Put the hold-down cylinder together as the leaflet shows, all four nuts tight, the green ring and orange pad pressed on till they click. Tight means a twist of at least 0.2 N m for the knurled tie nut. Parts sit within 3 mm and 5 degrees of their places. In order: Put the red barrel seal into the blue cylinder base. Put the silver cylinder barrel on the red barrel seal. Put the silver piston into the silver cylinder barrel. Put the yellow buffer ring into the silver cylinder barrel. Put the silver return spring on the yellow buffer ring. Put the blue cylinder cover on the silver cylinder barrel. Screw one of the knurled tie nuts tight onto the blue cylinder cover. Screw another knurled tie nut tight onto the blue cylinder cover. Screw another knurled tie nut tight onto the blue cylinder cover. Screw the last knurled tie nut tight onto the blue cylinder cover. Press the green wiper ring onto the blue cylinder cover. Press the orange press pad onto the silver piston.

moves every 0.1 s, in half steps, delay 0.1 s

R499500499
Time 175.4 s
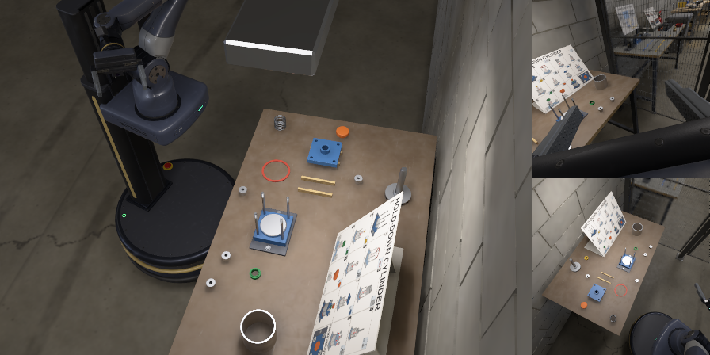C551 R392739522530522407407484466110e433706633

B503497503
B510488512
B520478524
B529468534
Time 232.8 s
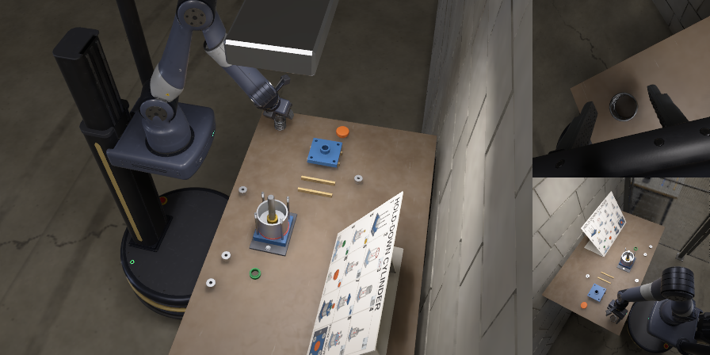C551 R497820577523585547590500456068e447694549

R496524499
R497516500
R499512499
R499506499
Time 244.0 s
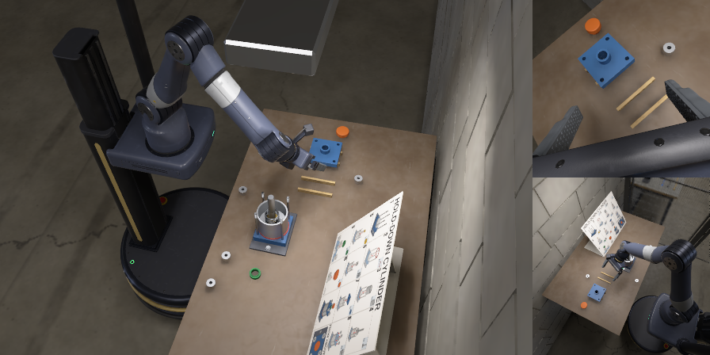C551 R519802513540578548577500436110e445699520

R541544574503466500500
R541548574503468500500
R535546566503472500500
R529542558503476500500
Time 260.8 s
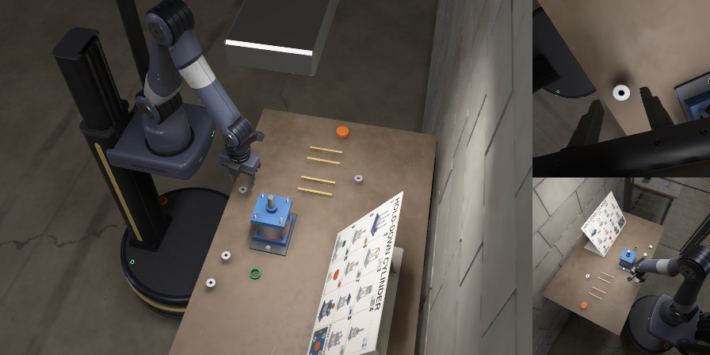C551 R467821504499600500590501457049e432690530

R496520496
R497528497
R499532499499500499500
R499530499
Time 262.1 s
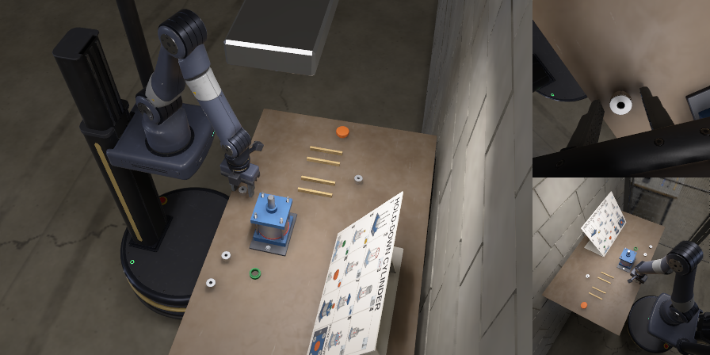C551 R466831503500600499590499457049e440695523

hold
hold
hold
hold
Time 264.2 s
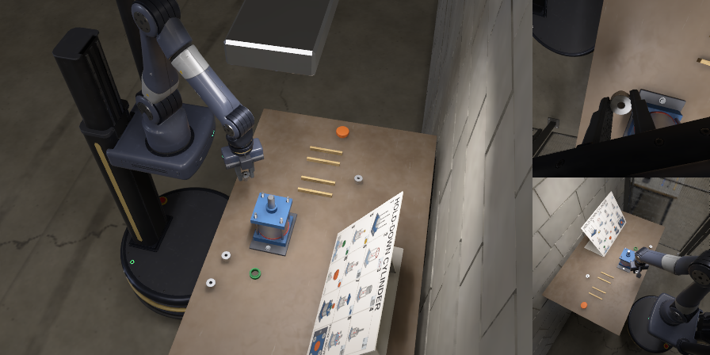C551 R471804497501600500594499534025e424687535

R512476484500464500500
R513476482500464500500
R512478481500464500500
R512478481500464500500
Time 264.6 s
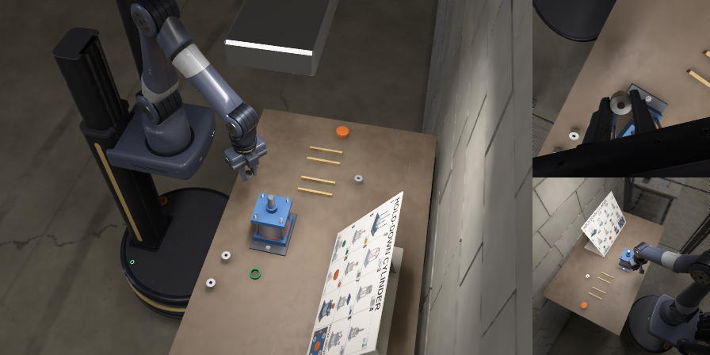C551 R474799493501600500581499558025e423687534

R513478479499464499500
R514480481500464500500
R516480479500462500500
R517480475500462500500
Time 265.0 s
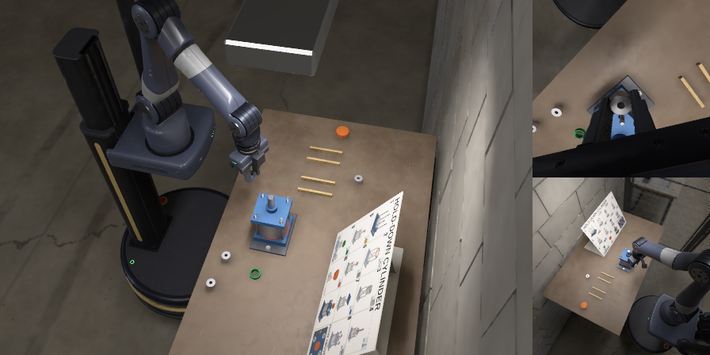C551 R477794489501600501562499578025e424687533

R520480472499464499500
R521484470499466499500
R520490472500470500500
R517494475500476500500
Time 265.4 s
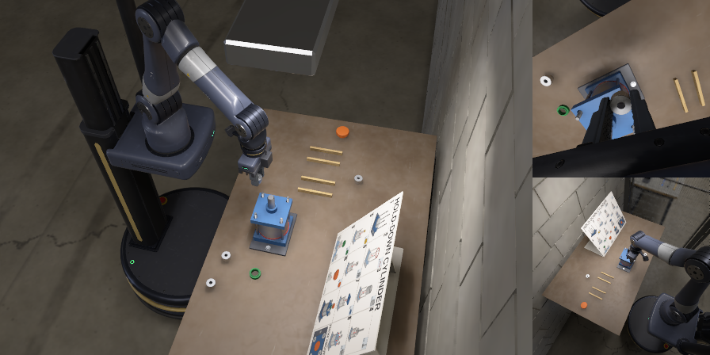C551 R481790483501600500539499592025e426688531

R513500479500482500500
R506502487500490500500
R502502494500496500500
R500500500
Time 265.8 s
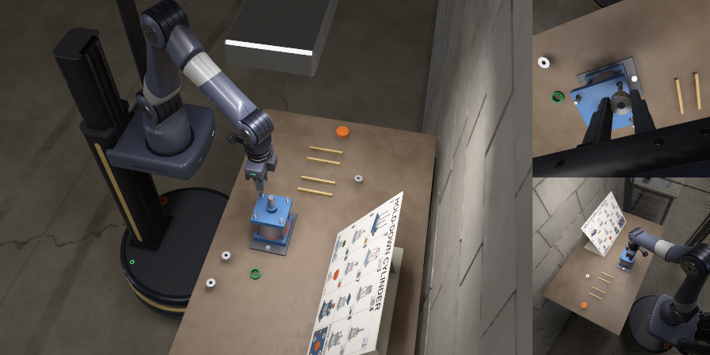C551 R484790479501600501528499596025e429690527

hold
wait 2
R497504500
R497508500
R499510499
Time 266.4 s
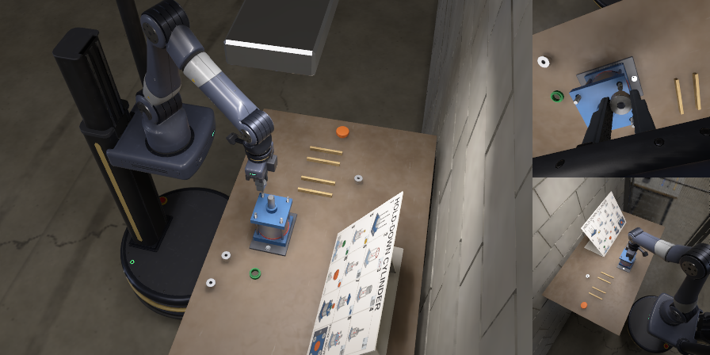C551 R484791479501600501528499596025e430690527

R500510500497498500500
R499510501
R499510501500500500500
R500510500
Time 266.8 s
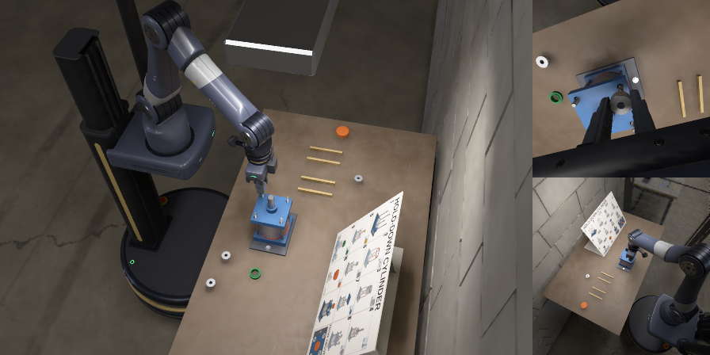C551 R484793479500600500527500596025e430690527

R500510500
R499510501
R497510500
R499510499
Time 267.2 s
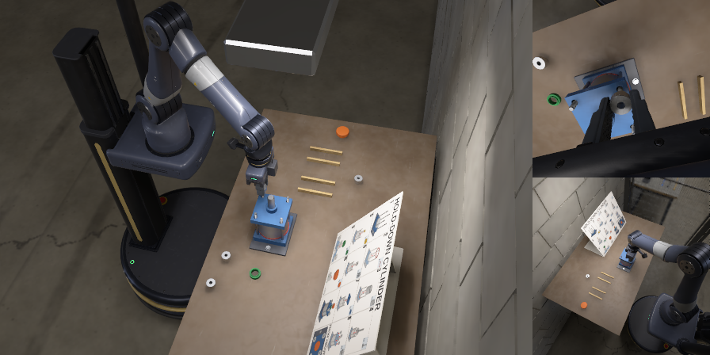C551 R484796479500600500527500596025e431691526

R500510500
R499510501
R499510501
R500510500
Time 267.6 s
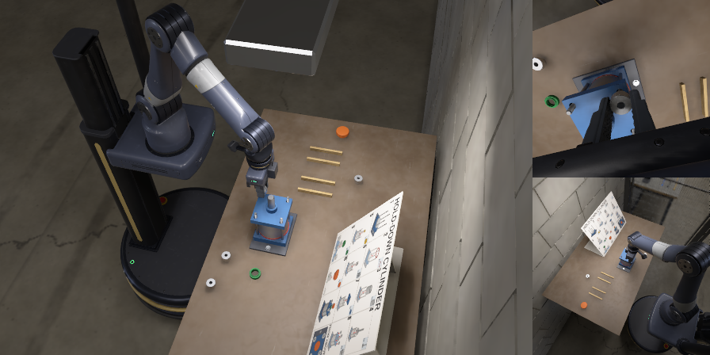C551 R484798479500600500527500596025e432692525

R500508500
R497504500
hold
R499500501
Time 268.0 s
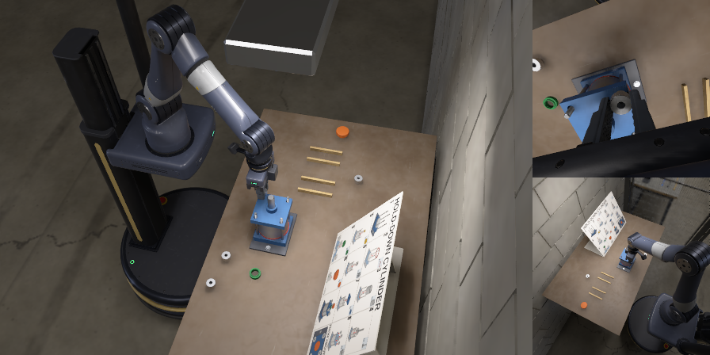C551 R484800479500600500527500596025e433692524

hold
R499500501500506500500
R499500501500542500500
R499500501500580500500
R499500501500596500500
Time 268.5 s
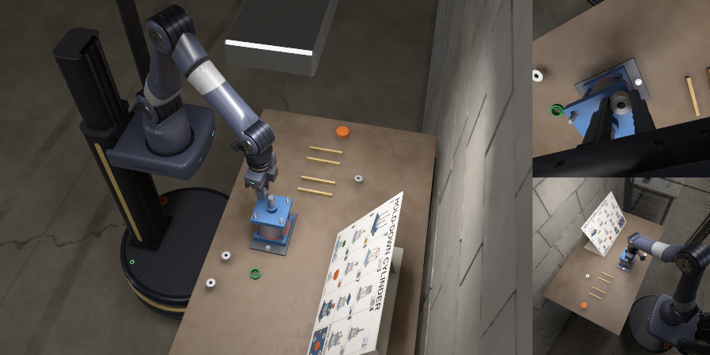C551 R484800479500600500547500588025e433692524

R499500501501598499500
R499500501501600499500
R499500501500598500500
R499500501501598499500
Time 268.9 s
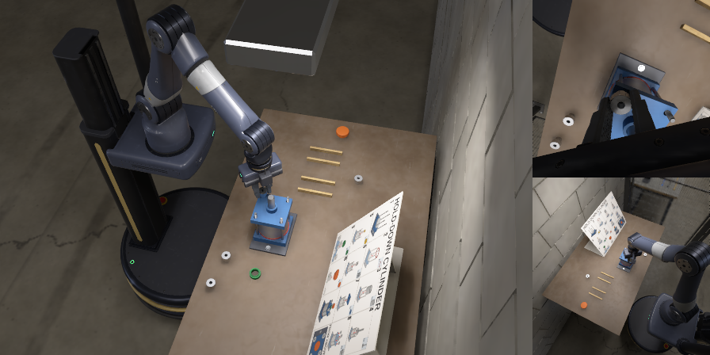C551 R484800479500600500594500534025e433692524

R499500501501600499500
R500500503503600500500
R500500503503598500500
R500500503501598499500
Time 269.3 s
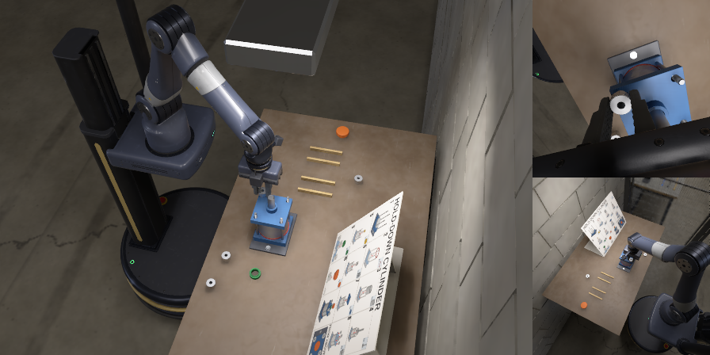C551 R484800479500600500592500461025e433692524

R500500503500600500500
R500500503501600499500
R501500501501600499500
R501500501503600500500
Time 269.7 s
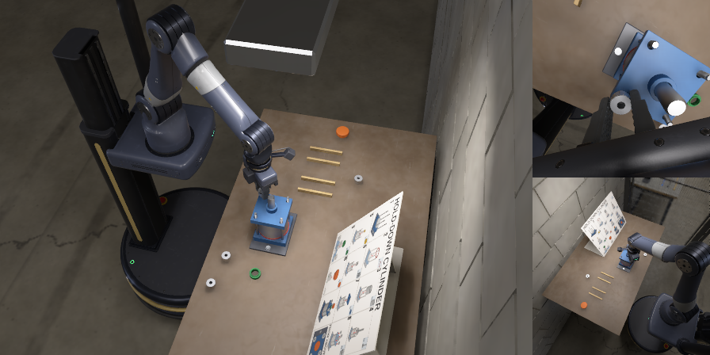C551 R484800479501600500541499409025e433692524

R501500501501598499500
R501500501501598499500
R501500501501592499500
R501500501501558499500
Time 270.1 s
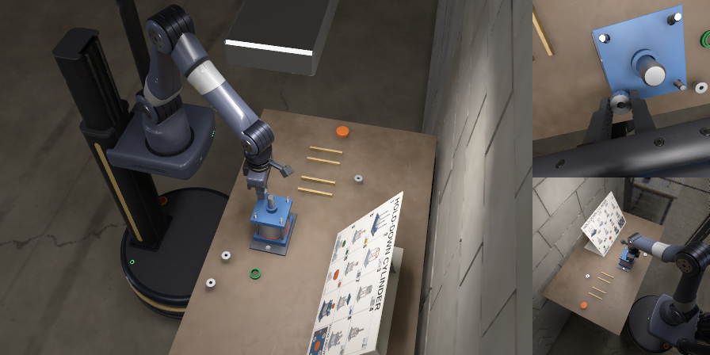C551 R484800479500600500478500402025e433692524

R501498501501522499500
hold
hold
R500500500501498499510
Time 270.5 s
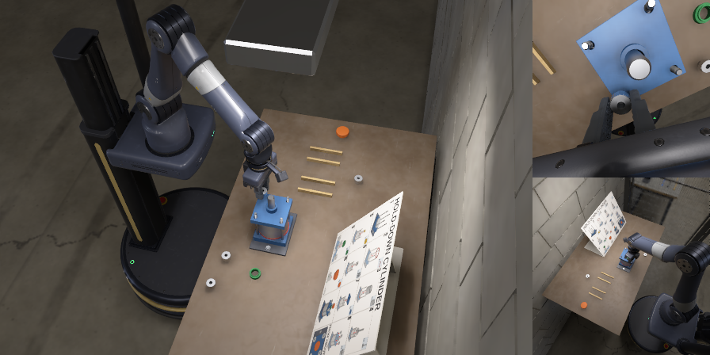C551 R484800479500600500453500412025e433692524

R500500500501498499507
hold
R500498500500500500500
R500498500500492500500
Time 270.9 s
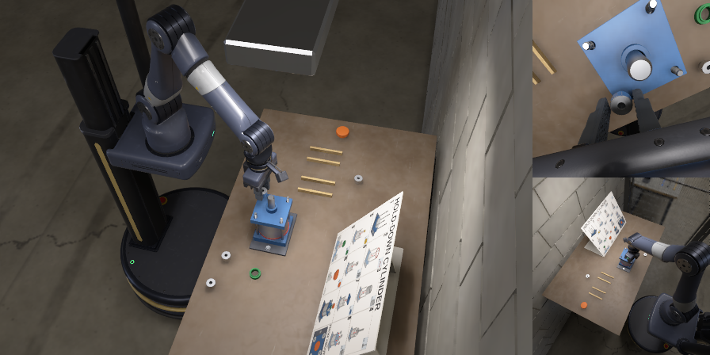C551 R484800479501600500454500411032e433692524

R499498501500456500500
R499500501500416500500
R500500500500396500500
R500500500500392500500
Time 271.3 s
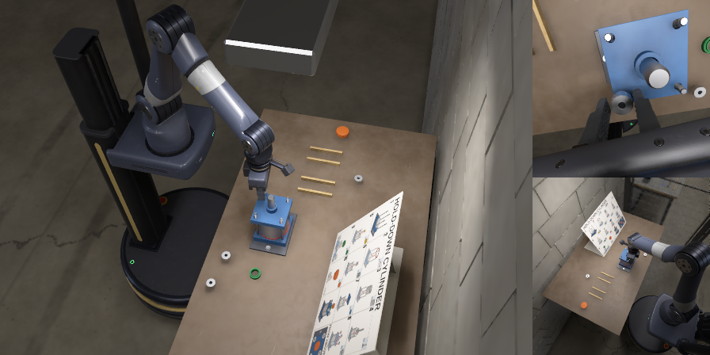C551 R484800479500600500494500400032e433692524

R497498500499392499500
R497498500499392499500
R500500500500394500500
R500500500500394500500
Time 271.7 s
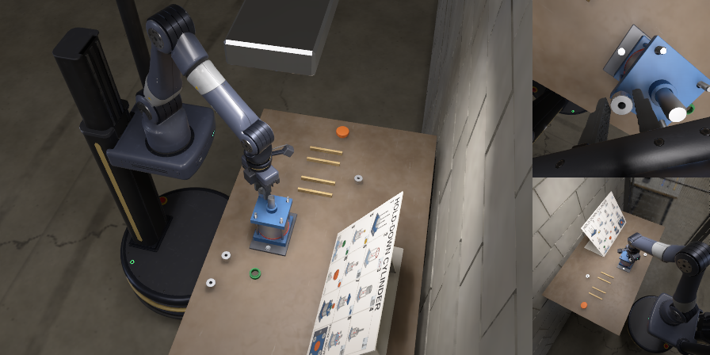C551 R484800479501600500569499427032e433692524

R500500500500392500500
R497498500500394500500
R497498500500394500500
R499498501499394499500
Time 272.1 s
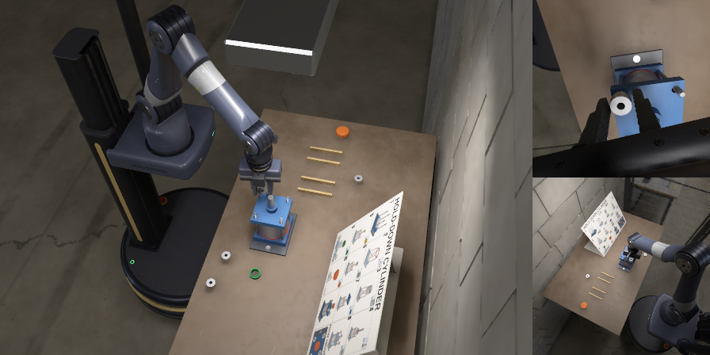C551 R484800479500600500600500499032e433692524

R500500500499394499500
R500500500500392500500
R499500499500392500500
R499500501499394499500
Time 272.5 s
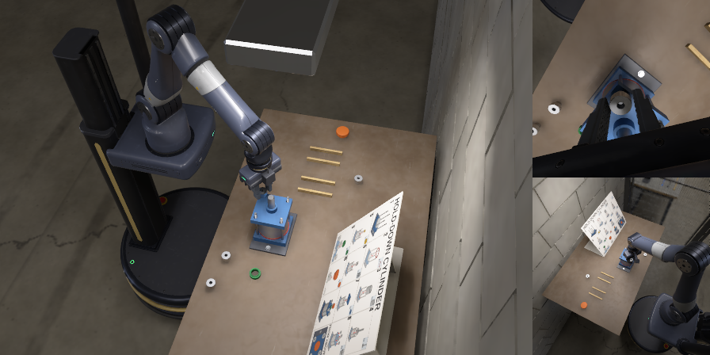C551 R484800479501600500570499572032e433692524

R499498501499394499500
R500498500499392501500
R499500499499392501500
R499500501500394500500
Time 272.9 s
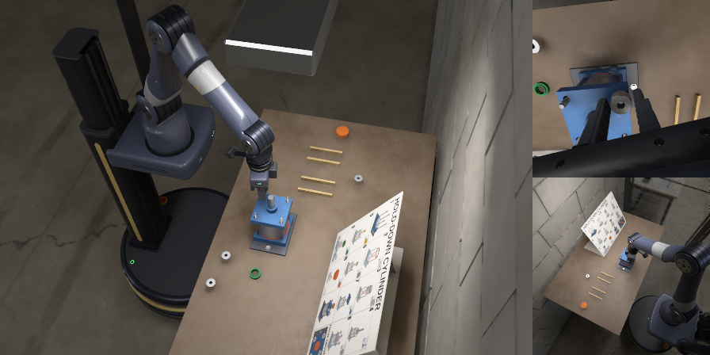C551 R484800479500600500506500600032e433692524

R499498501500394500500
R500498500499394499500
R499500499499392499500
R497500500500392500500
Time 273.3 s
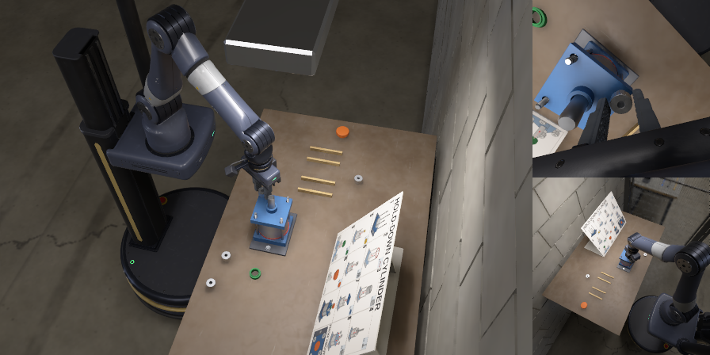C551 R484800479501600500426501567032e433692524

R499500501500394500500
R500500500499394499500
R500498500499394499500
R497498500500400500500
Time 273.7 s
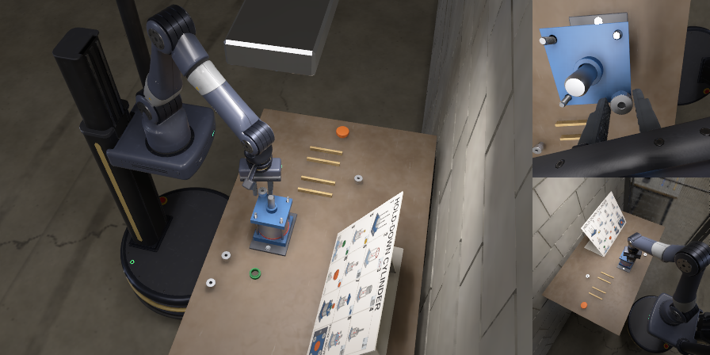C551 R484800479501600500400501493032e433692524

R499500501500436500500
R500500500
hold
R499498499500500500488
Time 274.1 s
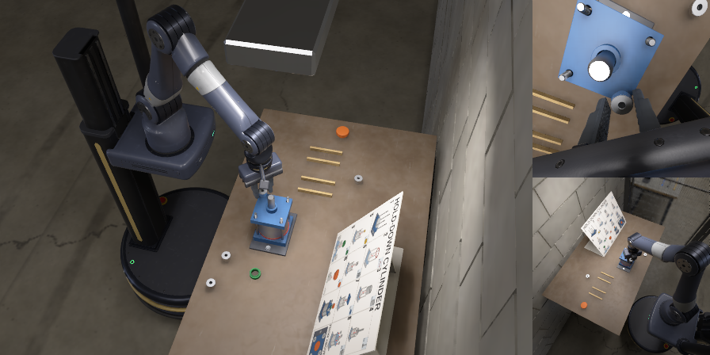C551 R484800479501600500410501456032e433692524

hold
hold
hold
R499500501500508500500
R499500501500546500500
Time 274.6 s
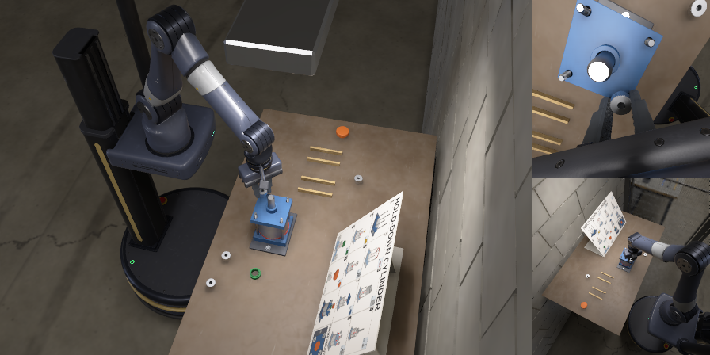C551 R484800479500600500410500456025e433692524

R499500501500584500500
R499500501500602500500
R499500501500606500500
R500500500500608500500
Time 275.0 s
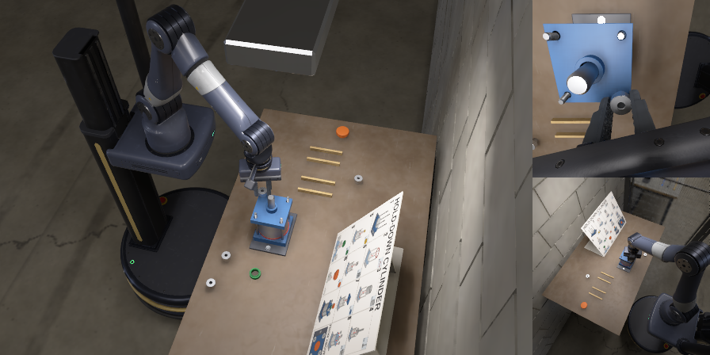C551 R484800479501600500400501507025e433692524

R500500500501606501500
R500500500503606500500
R499498501501608499500
R500498500500608500500
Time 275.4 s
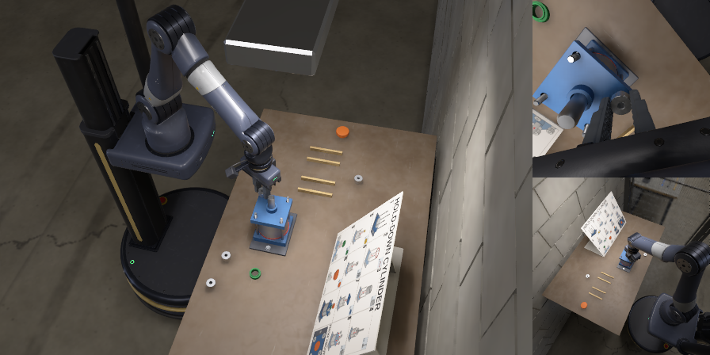C551 R484800479500600500436500577025e433692524

R500498500501608501500
R500498500500606500500
R500498500500606500500
R500498500501608499500
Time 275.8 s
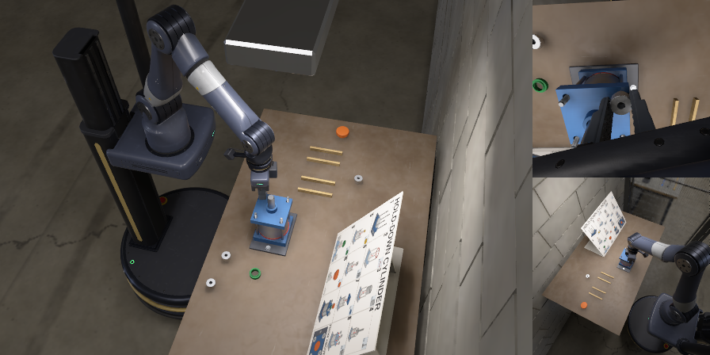C551 R484800479500600500511500599024e433692524

R500498500501606499500
R500498500501606499500
R500498500500606500500
R500498500500608500500
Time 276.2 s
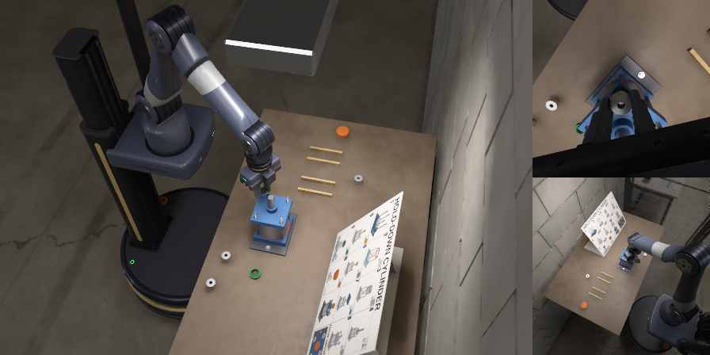C551 R484800479500600500573500569024e433692524

R499498501501608499500
R499498501501606499500
R500498500500606500500
R500498500500608500500
